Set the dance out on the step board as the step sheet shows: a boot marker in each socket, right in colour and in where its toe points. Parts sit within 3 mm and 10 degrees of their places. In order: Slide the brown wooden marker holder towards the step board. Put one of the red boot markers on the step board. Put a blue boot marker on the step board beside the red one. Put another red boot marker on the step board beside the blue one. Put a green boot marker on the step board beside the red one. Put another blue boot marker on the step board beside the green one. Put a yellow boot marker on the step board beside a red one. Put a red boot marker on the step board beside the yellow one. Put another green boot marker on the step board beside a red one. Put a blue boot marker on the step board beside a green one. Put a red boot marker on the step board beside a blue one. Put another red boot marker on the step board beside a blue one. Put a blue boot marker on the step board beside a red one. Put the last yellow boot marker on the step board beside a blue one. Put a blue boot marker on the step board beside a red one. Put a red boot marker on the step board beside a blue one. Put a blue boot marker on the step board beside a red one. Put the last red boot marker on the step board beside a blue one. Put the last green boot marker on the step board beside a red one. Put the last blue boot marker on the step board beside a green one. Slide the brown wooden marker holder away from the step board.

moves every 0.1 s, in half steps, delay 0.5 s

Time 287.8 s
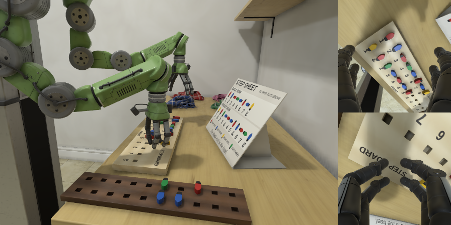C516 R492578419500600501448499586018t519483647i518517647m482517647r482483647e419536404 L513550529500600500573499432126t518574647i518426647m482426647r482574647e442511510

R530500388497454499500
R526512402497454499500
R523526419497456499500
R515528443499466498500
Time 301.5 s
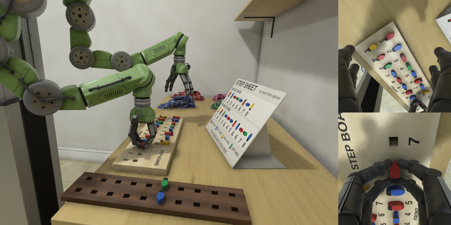C516 R476586438500600500401500517005t518490646i518511646m482511647r482490646e408535403 L513550529500600500573499432126t518574647i518426647m482426647r482574647e442512511

Rt500508496i501487494m501486494r501514494
R497498499t500503499i500495498m500495498r500505498
Rt500499500i500501500m500501500r500499500
Rt500499500m500501500r500499500
R499498498t500499500i500502500m500502500r500499500
Rt500498500i500502500m500502500r500498500
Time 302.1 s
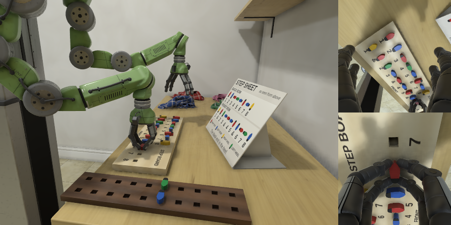C516 R476587438500600500401500517005t518490646i518511646m482511647r482490646e408535403 L513550529500600500573499432126t518574647i518426647m482426647r482574647e442512511

R498496501t500496500i500505500m500505500r500495500
R498488501t500496500i500504500
R499476498i500502500m500503500
R503468489
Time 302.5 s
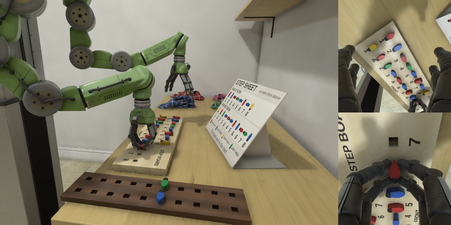C516 R476587438500600500401500517008t519488647i518512646m482512647r482488647e408535403 L513550529500600500573499432126t518574647i518426647m482426647r482574647e442512511

R507468475
R515474453
R523480434
R532490414
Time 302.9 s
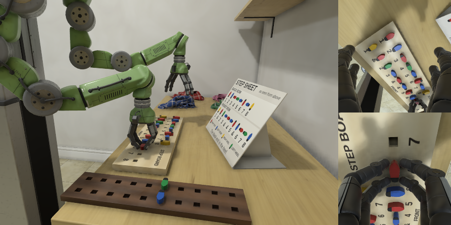C516 R476585438500600500401500517017t519484647i518517646m482517647r482484647e408534403 L513550529500600500573499432126t518574647i518426647m482426647r482574647e442512511

R538496400
R538500394
R540500393
R540498393
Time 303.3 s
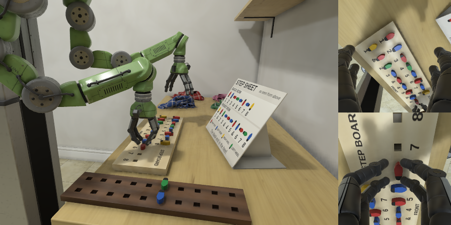C516 R479579431500600501401500517018t519483647i518517646m482518647r482483647e408531403 L513550529500600500573499432126t518574647i518426647m482426647r482574647e442512511

R540500393
R535512405
R529526419
R520530443
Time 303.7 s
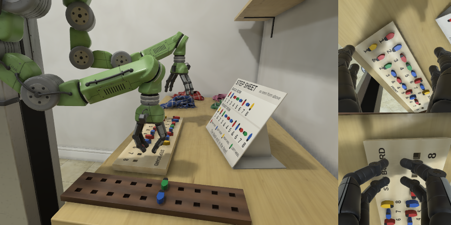C516 R487578409500600501401499517018t519483647i518517646m482518647r482483647e412530402 L513550529500600500573499432126t518574647i518426647m482426647r482574647e442512511

R512526465
R505516484
R501504496
hold
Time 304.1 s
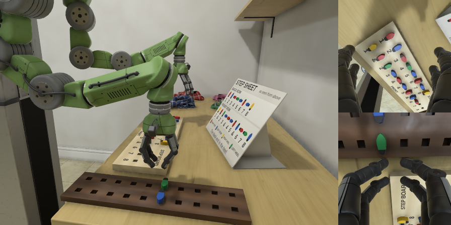C516 R494579389499600501401499517018t519483647i518517646m482518647r482483647e419529399 L513550529501600500573499432126t518574647i518426647m482426647r482574647e442512511

hold
hold
hold
R498500501
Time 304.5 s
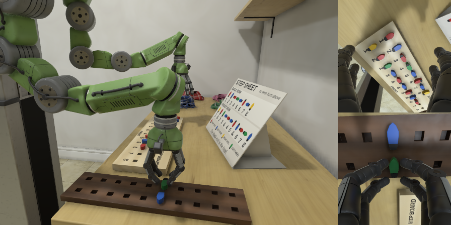C516 R498585380500600500401500517018t519483647i518517646m482518647r482483647e423531397 L513550529500600500573499432126t518574647i518426647m482426647r482574647e442512510

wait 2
R498512501t500502500i500498500m500497500r500503500
R497524499t500505500i500495500m500494500r500506500
R499520498t500505500
Rt500505500i500495500m500494500r500506500
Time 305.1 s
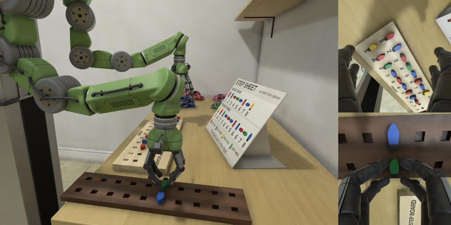C516 R498585380500600500401500517018t519483647i518517646m482518647r482483647e423531397 L513550529500600500573500432126t518574647i518426647m482426647r482574647e442512510

Rt500505500i500495500m500494499r500506499
Rt500502499i500498499m500496498r500504498
Rt500505497i500491496m500490495r500510495
Rt500509495i500485493m500484493r500516493
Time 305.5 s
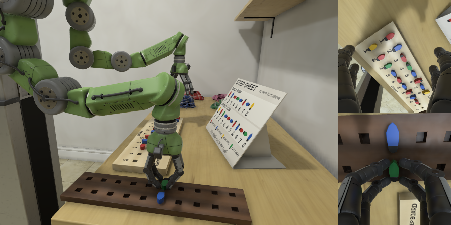C516 R498589380500600500401500517010t519487647i518513646m482513647r482487647e423532397 L513550529500600500573499432126t518574647i518426647m482426647r482574647e442512510

R497486499t500511495i500484492m500482492r500517492
R497470499i500485493m500483492
R498456501
R497450503
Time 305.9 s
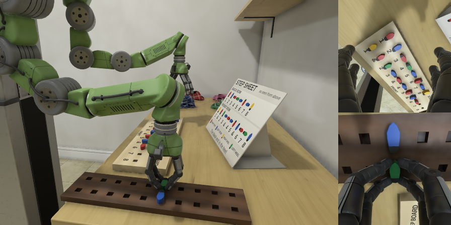C516 R498589380500600500401500517006t519489646i518512646m482512647r482489647e423532397 L513550529500600500573499432126t518574647i518426647m482426647r482574647e442512510

R493454511
R486464523
R473476546
R462486566
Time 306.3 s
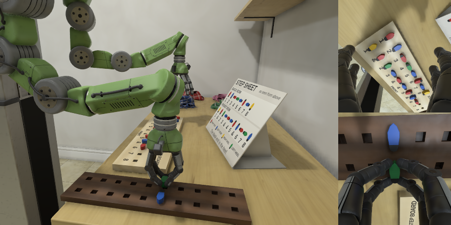C516 R498583380500600500401500517004t519490646i518511646m482511646r482489646e423530397 L513550529500600500573500432126t518574647i518426647m482426647r482574647e442512510

R452492588
R444498602
R441500605
R442502602
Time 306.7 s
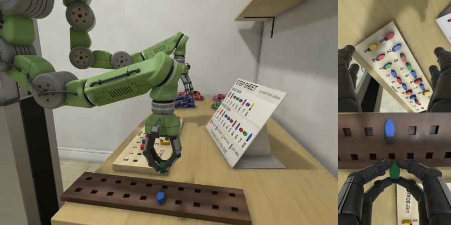C516 R495575386500600500401500517004t519490646i518511646m482511646r482489646e420528399 L513550529500600500573500432126t518574647i518426647m482426647r482574647e442512510

R449514592
R457528576
R469536554
R481538533
